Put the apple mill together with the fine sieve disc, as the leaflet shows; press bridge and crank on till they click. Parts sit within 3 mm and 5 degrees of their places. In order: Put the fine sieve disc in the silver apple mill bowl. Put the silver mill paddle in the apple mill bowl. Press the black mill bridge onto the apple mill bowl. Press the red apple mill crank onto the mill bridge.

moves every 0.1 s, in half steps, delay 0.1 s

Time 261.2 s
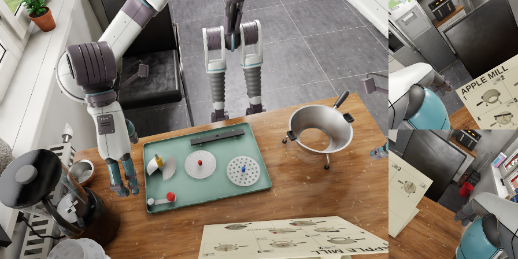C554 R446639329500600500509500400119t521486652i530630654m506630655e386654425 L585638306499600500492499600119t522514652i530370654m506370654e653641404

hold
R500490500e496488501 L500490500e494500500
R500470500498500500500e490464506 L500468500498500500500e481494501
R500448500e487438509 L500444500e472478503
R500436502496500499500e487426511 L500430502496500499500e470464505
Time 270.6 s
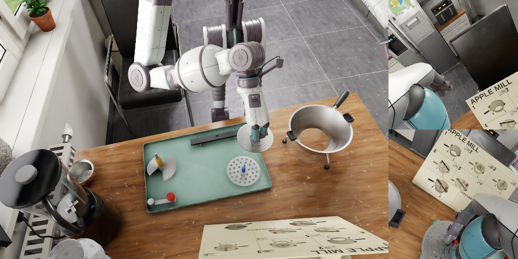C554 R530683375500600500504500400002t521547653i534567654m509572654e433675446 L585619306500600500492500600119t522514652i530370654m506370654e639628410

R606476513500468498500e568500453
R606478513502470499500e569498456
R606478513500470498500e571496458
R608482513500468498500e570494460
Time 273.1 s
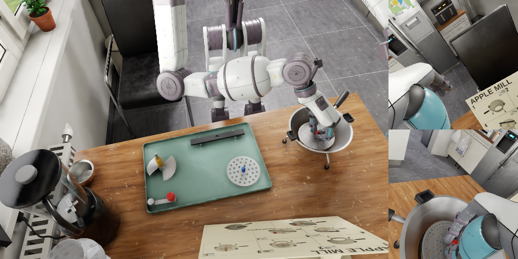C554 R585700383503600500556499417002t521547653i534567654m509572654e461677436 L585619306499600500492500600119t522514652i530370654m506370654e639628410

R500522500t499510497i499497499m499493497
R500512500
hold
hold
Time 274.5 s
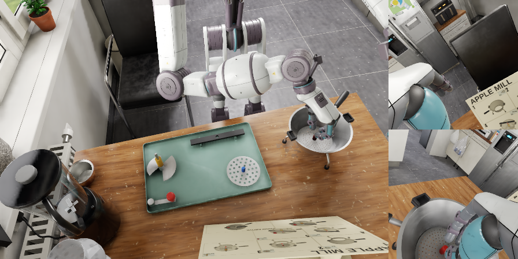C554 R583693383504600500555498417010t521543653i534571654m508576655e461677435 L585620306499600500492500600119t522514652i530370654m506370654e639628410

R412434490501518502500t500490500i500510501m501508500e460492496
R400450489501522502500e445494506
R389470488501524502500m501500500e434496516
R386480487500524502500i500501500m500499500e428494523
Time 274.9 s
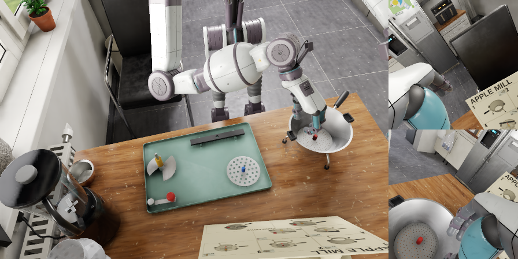C554 R566679381503600500545498411035t521531653i534585655m509587655e452675434 L585620306499600501492499600119t522514652i530370654m506370654e639628410

R383492489500524502500e422494530
R384498487501526502500e421490533
R384504487501526502500
R384508487501526504500
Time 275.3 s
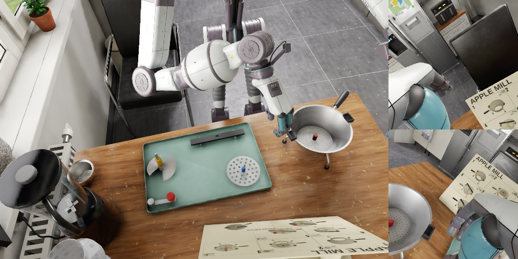C554 R543676379503600499529498404036t521530653i534586655m509586654e436674440 L585620306499600500492500600119t522514652i530370654m506370654e639628410

R383512489501524504500
R384510487500524502500e418478545
R384510487500524502500e418472545
R384510487500526502500e422470546
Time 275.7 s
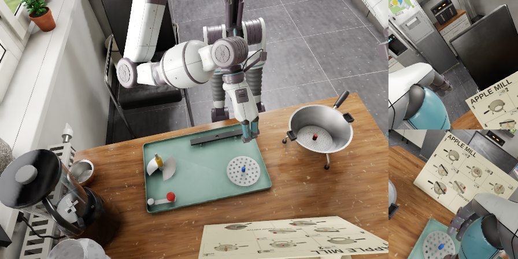C554 R519678376502600499512499401036t521530653i534586655m509586654e419670449 L585620306499600500492500600119t522514652i530370654m506370654e639628410

R386508487500526502500
R385510489501524502500
R385510489501524502500
R386510487500524502500e435460545
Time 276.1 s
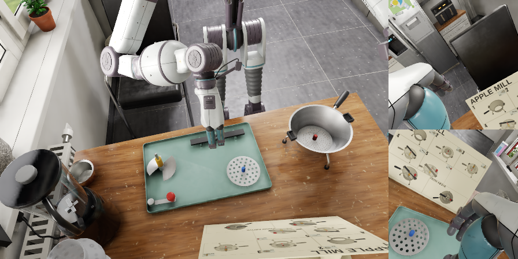C554 R495680373502600500494500400036t521530653i534586655m509586654e404664460 L585620306499600500492500600119t522514652i530370654m506370654e639628410

R386510487500524502500e437456544
R386512487500524502500e441456543
R388512488500524502500e447458544
R389514490500524502500e454458542
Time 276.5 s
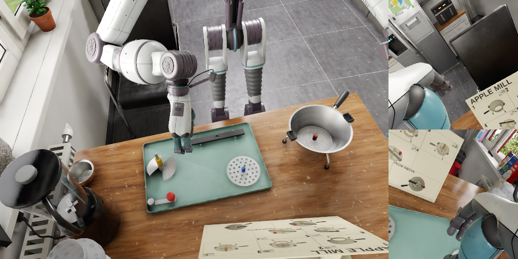C554 R474682371501600500479500402036t521530653i534586655m509586654e390655469 L585620306499600500492500600119t522514652i530370654m506370654e639628410

R400512489500522502500e462464536
R414512490501520502500e470470529
R437514494500514502500e482480520
R460512494500510502500
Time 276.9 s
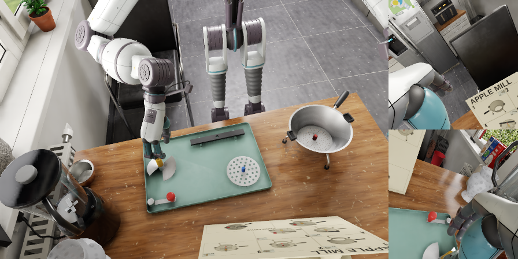C554 R450685368501600500462500408036t521530653i534586655m509586654e382647477 L585620306499600501492499600119t522514652i530370654m506370654e639628410

R479514501
R488504497
R494502499
hold
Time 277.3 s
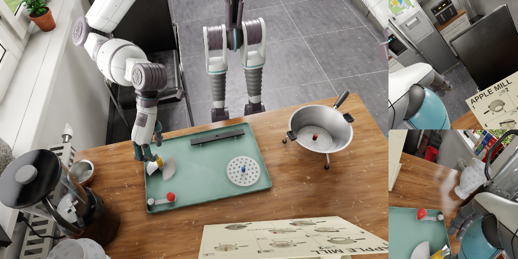C554 R444687367500600500458500409036t521530653i534586655m509586654e380646479 L585619306499600500492500600119t522514652i530370654m506370654e639628410

hold
hold
R500516500
R500534502500502500500
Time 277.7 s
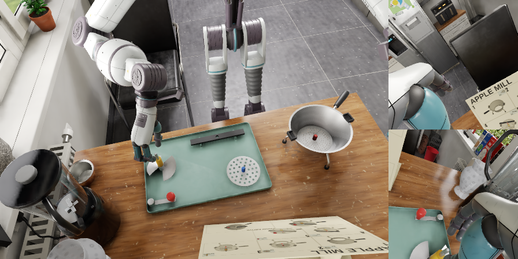C554 R444687367500600500458500409036t521530653i534586655m509586654e380646479 L585620306500600500492500600119t522514652i530370654m506370654e639628410

R500550502
R500552500
R500550500
R502544500
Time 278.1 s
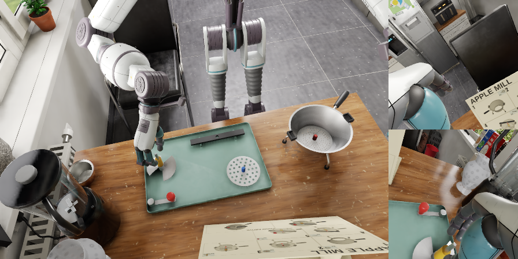C554 R444696367500600500457500410036t521530653i534586655m509586654e382649482 L585620306499600500492500600119t522514652i530370654m506370654e639628410

R500534500e504506507
R500524500e501502504
R500514502
hold
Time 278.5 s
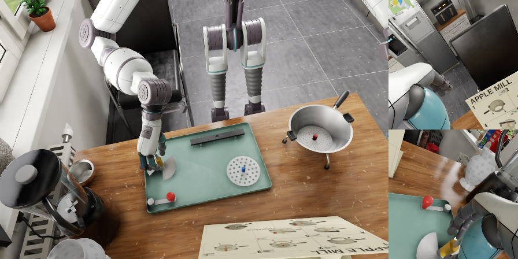C554 R444703367500600500457500410036t521530653i534586655m509586654e384650483 L585620306500600500492500600119t522514652i530370654m506370654e639628410

R500500500
hold
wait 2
Rt501503500i500496500m500496500
Rt501507500i500492500m500493500
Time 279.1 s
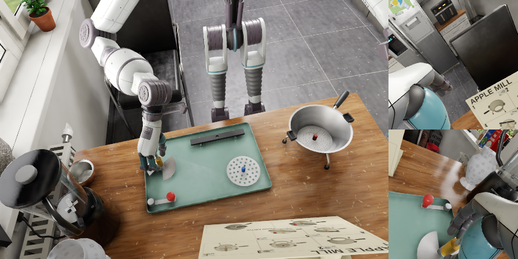C554 R444704367500600500457500410036t521530653i534586655m509586654e384650484 L585620306499600500492500600119t522514652i530370654m506370654e639628410

Rt500510500i500489500m500490500
Rt500511500i500489500m500489500
Rt500509500i500494500m500495500
Rt501500500i500496500m500495500
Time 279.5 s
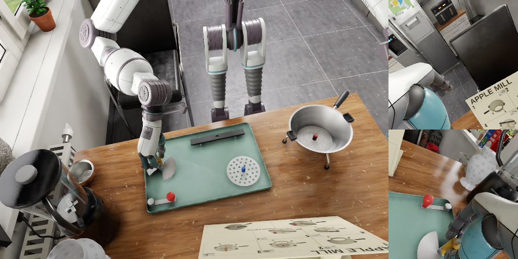C554 R444704367500600500457500410015t521539653i534574655m509575655e384650484 L585620306499600500492500600119t522514652i530370654m506370654e639628410

Rt501506498i499496498m500497498
Rt501515495i498492497m499492496
Rt502523492i498490496m499491495
Rt501519493i499492497m499492496
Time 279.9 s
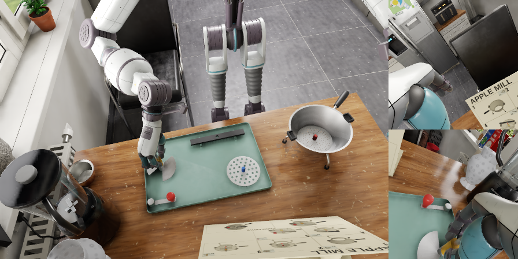C554 R444704367500600500457500410012t522540653i533572654m509574654e384650484 L585620306500600500492500600119t522514652i530370654m506370654e639628410

R504492501t501515495m500493497
R508480502500498500500
R522468502500492500500t501514496
R540464504500486500500i498492498
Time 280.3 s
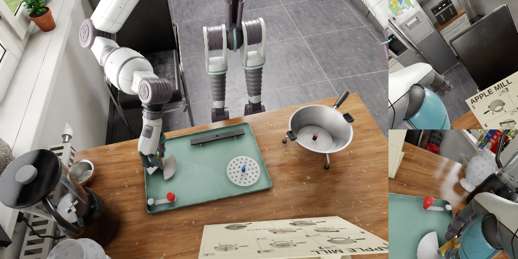C554 R445701368500600500458500409011t521541652i534572654m509574654e384650483 L585620306500600500492500600119t522514652i530370654m506370654e639628410

R564460506500478500500t501516495m499492497
R583458507500472500500t502518494i498490497m499491496e507504465
R597456508500466500500t502521493i498489496m499490496e511508455
R605458510500464500500e520514454
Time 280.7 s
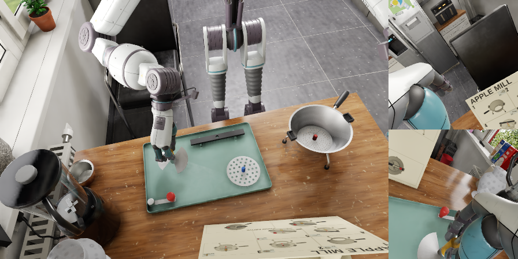C554 R459693369500600499474499404011t521541652i534572655m508573654e385651478 L585619306500600500492500600119t522514652i530370654m506370654e639628410

R609462511502462499500t502521493m500490496e528520449
R609462509500462498500i497489496e532522446
R609466509500462498500e537524443
R611468510500462498500e544526441
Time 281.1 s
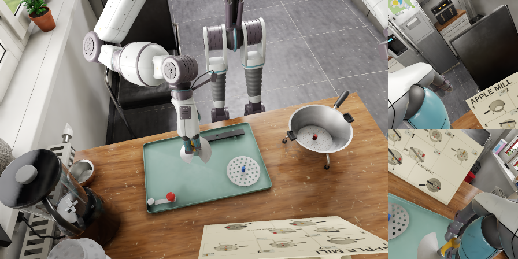C554 R481685372499600499500499400011t521542652i534572655m509573654e390654468 L585620306500600501492499600119t522514652i530370654m506370654e639628410

R612464508500462498500e549522436
R613466510502462499500e554522435
R612466512502462499500e559522432
R611466512500462498500e561520431
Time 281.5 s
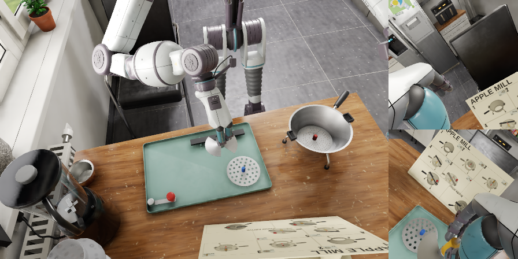C554 R504678374499600500527500404011t521542652i534572655m509573654e400660455 L585619306500600500492500600119t522514652i530370654m506370654e639628410

R611468510500462498500e565518430
R612466508500462498500e570514429
R612464508502462499500e574508428
R611466510502462499500e576506429
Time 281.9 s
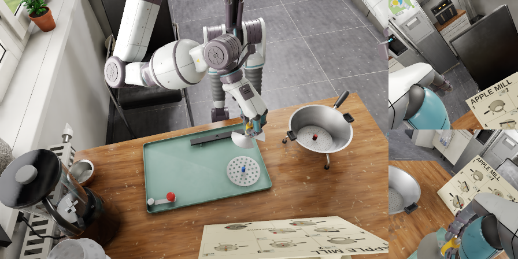C554 R527672376499600499552500415011t521542652i534572655m509573654e414663440 L585619306500600500492500600119t522514652i530370654m506370654e639628410

R611468510500462498500e578502429
R611470512500462498500
R611470510500462498500
R613474510500462498500
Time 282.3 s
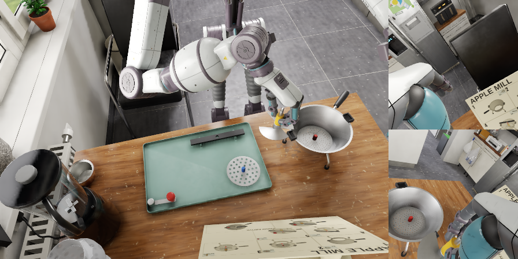C554 R550665379499600499573500432011t521542652i534572655m509573654e431664425 L585620306500600501492499600119t522514652i530370654m506370654e639628410

R613480510502462499500
R613488510502462499500
R605500508500464498500
R589516508501470496500
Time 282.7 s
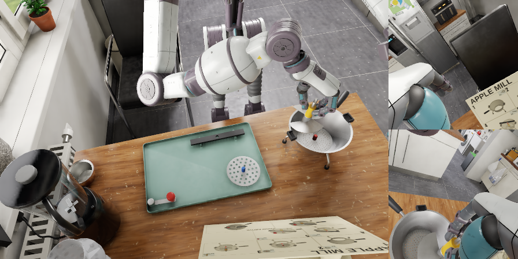C554 R574662381499600500589501455011t521542652i534572655m509573654e450661413 L585620306500600500492500600119t522514652i530370654m506370654e639628410

R563528506501478496500
R532534504
R510530501499496498500
R500520500
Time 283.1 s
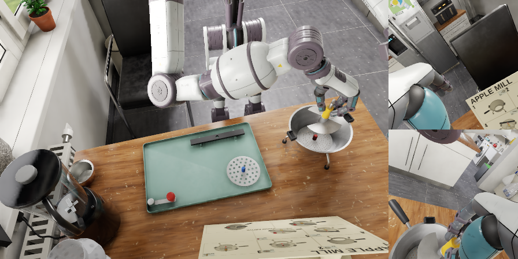C554 R585668382500600500594500467011t521542652i534572655m509573654e460661410 L586620306499600500492500600119t522514652i530370654m506370654e639628410

R500510498
hold
hold
hold
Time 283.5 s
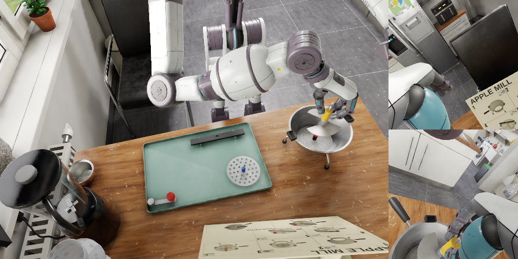C554 R585670382500600500595500467011t521542652i534572655m509573654e459662412 L585620306500600500492500600119t522514652i530370654m506370654e639628410

hold
R497516503501502496500
R495536505500504494500
R493554504498506493500
R495556503498504493500
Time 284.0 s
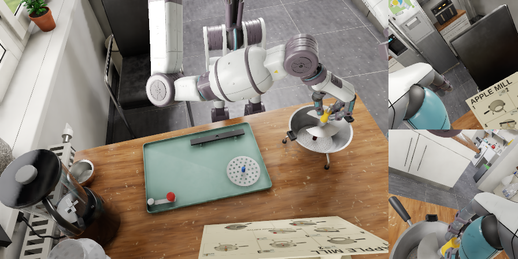C554 R585673383502600500594498466011t521542652i534572655m509573654e457664414 L585620306499600500492499600119t522514652i530370654m506370654e639628410

R497554503
R498550501
R500538498
R500530500
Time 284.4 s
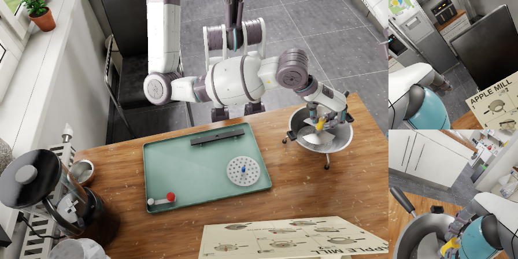C554 R584683383505600499593495465011t521542652i534572655m509573654e453668421 L585619306499600500492500600119t522514652i530370654m506370654e639628410

R500526500
R500526500
R500524500
R500520500
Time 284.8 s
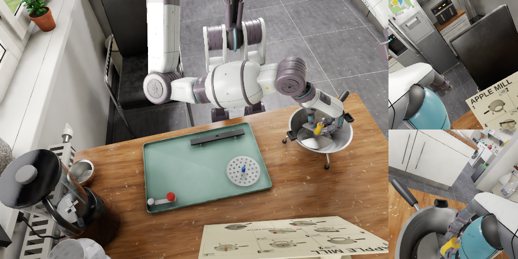C554 R584690383505600499593495465011t521542652i534572655m509573654e452669423 L585620306499600500492500600119t522514652i530370654m506370654e639628410

hold
R500504502
hold
hold
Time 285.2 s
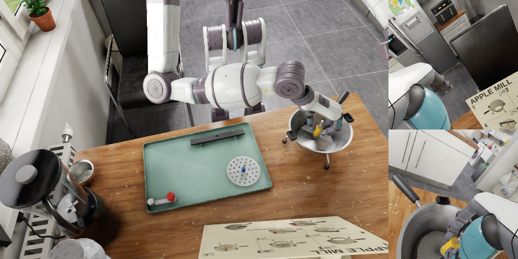C554 R584693383505600499593494465011t521542652i534572655m509573654e452670424 L585619306500600500492500600119t522514652i530370654m506370654e639628410

R500500500t501516495i498491497m500493497
Rt500505499i499497499m500497499
Rt500499500i500501500m500501500
R500496500
R500480500t500499500i500501500m500501500
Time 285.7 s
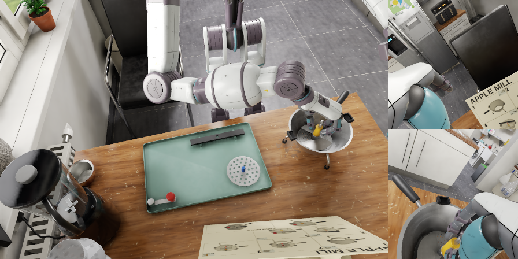C554 R584693383505600499593495464013t521540653i534573655m509574654e452670424 L585620306499600500492500600119t522514652i530370654m506370654e639628410

R500458500i500501500m500501500
R502434499t500498500i500503500m500503500
R498422500500502500500t500494500i500508500m500507500
R485410502500506500500t500490500i500511500m500510500
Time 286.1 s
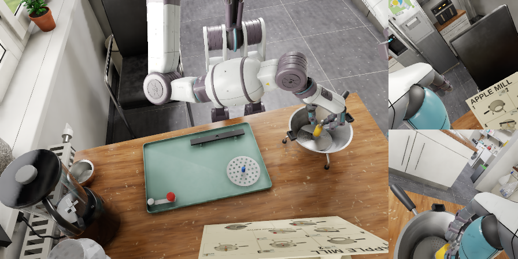C554 R584683383506600499593494464017t521538653i534576655m509577654e453668422 L585619306500600500492500600119t522514652i530370654m506370654e639628410

R464414505501512502500t501489500i500511500m500510500
R435446510501522502500t501493500
R410488514501530502500t500497500
R397526517501534502500
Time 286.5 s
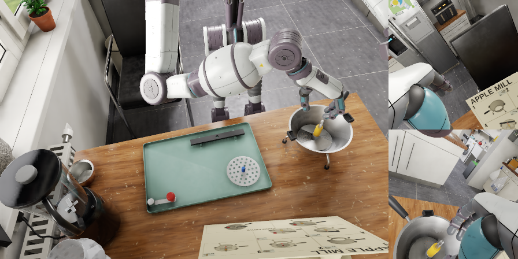C554 R575669384505600499589495454039t521528653i534587655m509588654e451666419 L586620306499600500492500600119t522514652i530370654m506370654e639628410

R397540517501536502500
R399550517501536504500
R401552516501534504500
R401550516501534504500
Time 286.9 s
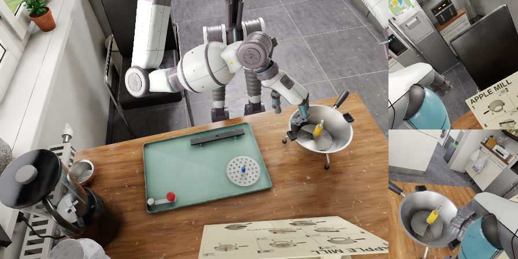C554 R554677388504600499574496433040t521527653i534588655m509588655e433670434 L585620306499600500492500600119t522514652i530370654m506370654e639628410

R399550515501534502500
R399550517500534502500e420492585
R399552517499534504500e425486584
R399550515501536504500
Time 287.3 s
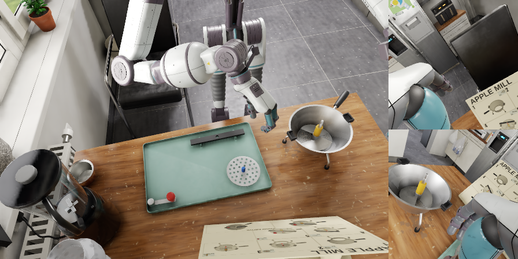C554 R533687391503600499556497417040t521527653i534588655m509588655e417670451 L585620306499600500492500600119t522514652i530370654m506370654e639628410

R401548516501536502500
R403550516501534502500
R405550517501532502500
R412546513501528502500
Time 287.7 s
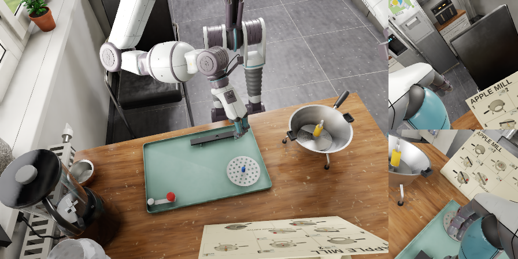C554 R513697394501600500534499406040t521527653i534588655m509588655e403666469 L585620306499600500492500600119t522514652i530370654m506370654e639628410

R427542510500524502500e460474552
R450536508500518502500
R470530505500512502500
R485520502500506502500
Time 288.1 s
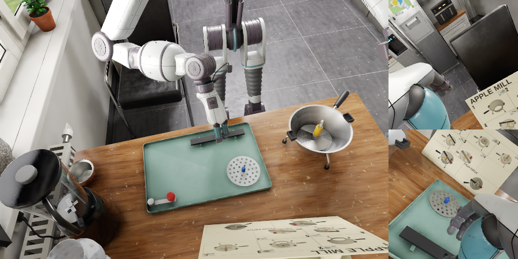C554 R499705396501600500519500402040t521527653i534588655m509588655e394660480 L585620306499600500492500600119t522514652i530370654m506370654e639628410

R491510502
R498504501
hold
hold
hold
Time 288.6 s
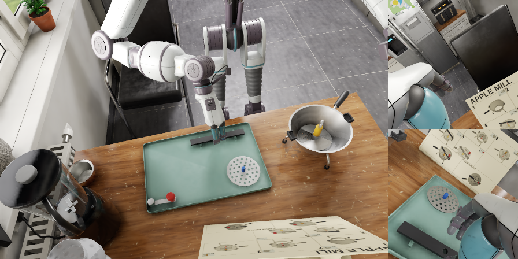C554 R498707396500600500517500401040t521527653i534588655m509588655e394660483 L585620306500600500492500600119t522514652i530370654m506370654e639628410

R500514498
R502528499
R502536499
R500532500
R500526500
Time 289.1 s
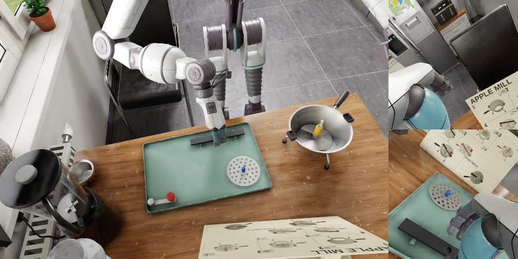C554 R498712396500600500517500401040t521527653i534588655m509588655e395661484 L585620306500600500492500600119t522514652i530370654m506370654e639628410

R500520502
R500512500
hold
R500502500
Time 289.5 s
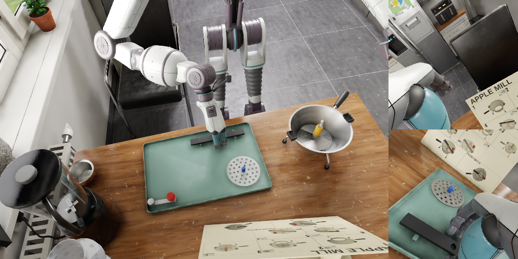C554 R498716396500600500517500401040t521527653i534588655m509588655e395661485 L585619306499600500492500600119t522514652i530370654m506370654e639628410

R500502502501500502500
Ri500501500
hold
R500502500t500502500i500498500m500498500
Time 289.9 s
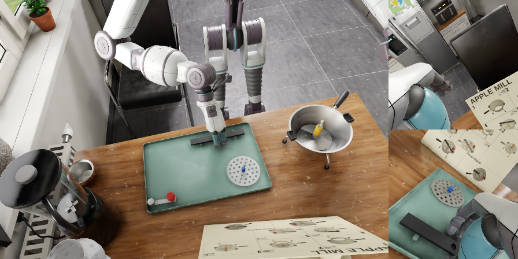C554 R498716396500600500517500401040t521527653i534588655m509588655e396662485 L585620306499600500492500600119t522514652i530370654m506370654e639628410

Rt500505500i500495500m500495500
hold
Ri500494500m500495500
Rt500503500i500494500m500495500
Rt500503500i500494500m500495500
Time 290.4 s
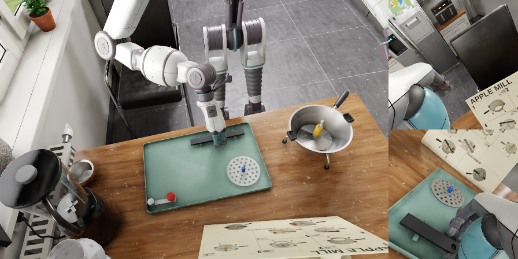C554 R498716396500600500517500401031t521532653i534584655m509583655e396662485 L585620306499600500492500600119t522514652i530370654m506370654e639628410

Rt500503500i500494500m500495500
Rt500504500i500494500m500495500
Ri500494500m500495500
Rt500499500i499493499m500500499
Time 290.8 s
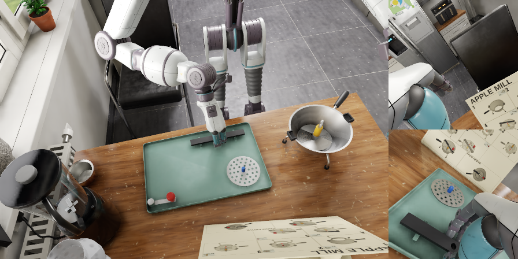C554 R498716396500600500517500401022t521535653i534578655m509577655e396662485 L585620306499600500492500600119t522514652i530370654m506370654e639628410

Rt501508498i499495498m500496498
Rt503526492i498488495m499489495
Rt505541484i497482493m499482492
Rt505543481i496479491m499480490
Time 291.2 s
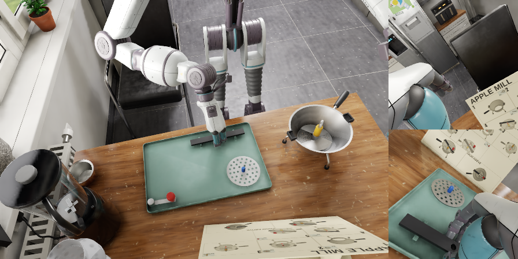C554 R498716396500600500517500401019t521535653i534575655m509575654e396662485 L585620306499600500492500600119t522514652i530370654m506370654e639628410

R500500500t505543481i496478491m499480490
R500486500t505542482m498479490
R502470499e495494488
R511450497e501498480
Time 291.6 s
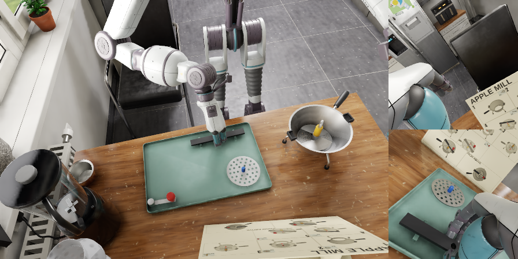C554 R498715396500600500517500401017t522537653i534574654m510575654e396662484 L585620306499600500492500600119t522514652i530370654m506370654e639628410

R524438496e513508472
R545432493e537528462
R565428488500498500500e560544449
R585430485500496500500e584554439
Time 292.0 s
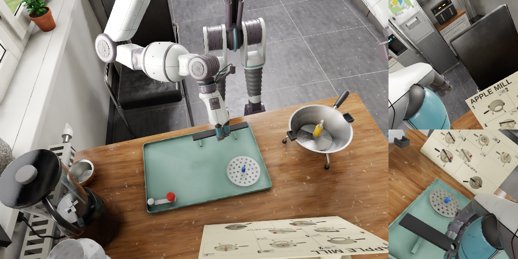C554 R503704395500600500517500401017t521537653i535574654m510575654e399663479 L585620306500600501492499600119t522514652i530370654m506370654e639628411

R595438485e600556433
R601444483500496500500e611552429
R605450484e617544431
R607458484502496500500e619536431
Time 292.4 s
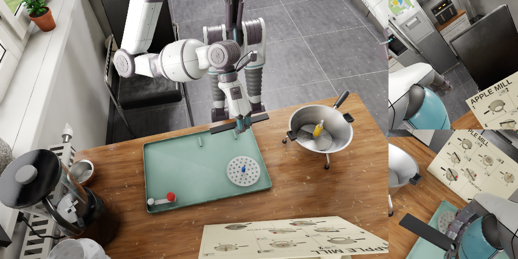C554 R521690392500600500519500402017t521537653i535574654m510575654e418674466 L585619306500600500492500600119t522514652i530370654m506370654e639628410

R608460482502496500500e618526433
R610466483500496500500e617520439
R610466483500496500500e616512443
R610468483500496500500e613506446
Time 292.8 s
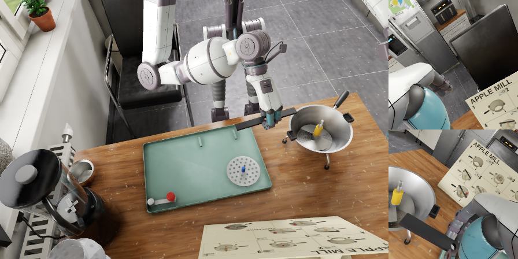C554 R544682389499600500522500402017t521537653i535574654m510575654e443680453 L585620306500600500492500600119t522514652i530370654m506370654e639628410

R610470481500496498500e610498450
R612476483500496498500e607494455
R608478482498496500500t507542481
R599486484498496500500
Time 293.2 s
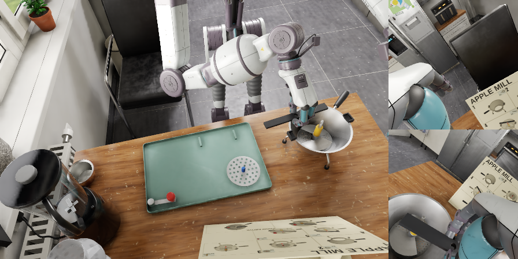C554 R566676385500600501525501403017t521537653i535574654m510575654e466680442 L585620306500600501492499600119t522514652i530370654m506370654e639628410

R584498487
R556512492500498498500
R528520495
R511518499
